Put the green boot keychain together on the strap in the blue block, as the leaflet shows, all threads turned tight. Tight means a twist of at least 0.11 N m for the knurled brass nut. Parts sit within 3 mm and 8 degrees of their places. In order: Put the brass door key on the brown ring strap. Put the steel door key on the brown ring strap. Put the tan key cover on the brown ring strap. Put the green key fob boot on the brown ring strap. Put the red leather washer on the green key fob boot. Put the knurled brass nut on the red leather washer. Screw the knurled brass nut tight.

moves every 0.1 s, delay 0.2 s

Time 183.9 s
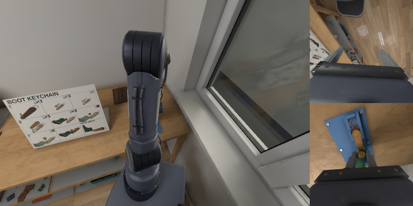C551 R498663352500600500599500512030e496536315 L388565201500600500479500402110e451535165 E423551

R500499499500459500500
R500500499500449500500
R501500500500445500500
R501499500500445500500
R500499500500444501500
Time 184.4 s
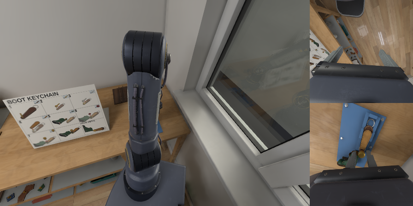C551 R498663352500600500569500572030e496536315 L388565201500600500479500402110e451535165 E423551

R500499499500443501500
R501499499500444500500
R501499499500445500500
R500500500500444500500
R500500500500444500500
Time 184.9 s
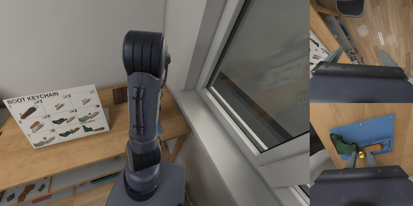C551 R498663352500600499471501596030e496536314 L388565201500600500479500402110e451535165 E423551

R501499499500444500500
R501499499500445500500
R501500499500443500500
R501500500500443500500
R500500500500445500500
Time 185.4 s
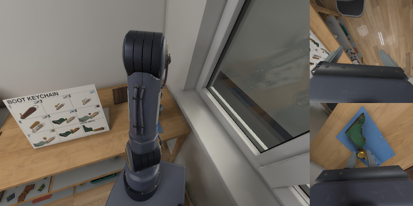C551 R498663352500600500402500522030e496536314 L388565201500600500479500402110e451535165 E423551

R500499500500445500500
R501499499500445500500
R501500499500443500500
R501500499500443500500
R501499500500444500500
